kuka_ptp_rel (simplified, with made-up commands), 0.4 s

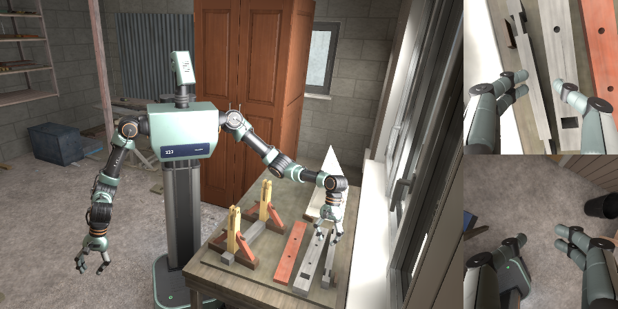R joints 5 26 108 11 -104 110, 466 -410 59, 15 -26 -95, -30 -93 21, 38, tips 0 -28 145, 12 27 147, -12 27 146. L joints 33 40 65 48 -91 20, 591 506 116, 27 -18 -95, -81 -57 -13, 34, tips 0 26 145, 12 -25 147, -12 -25 147. Torso joints 706. Base. Camera 1425 -163 915, -88 26 -40, 28 96 3

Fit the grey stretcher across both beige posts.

R: PTP_REL {A1 0.01, A2 0.02, A3 -0.05, A4 0.03, A5 0.03, A6 0.00}
R: GRIP(39.1)
L: PTP_REL {A1 2.36, A2 1.88, A3 -7.63, A4 1.24, A5 0.56, A6 6.70}
L: GRIP(33.6)
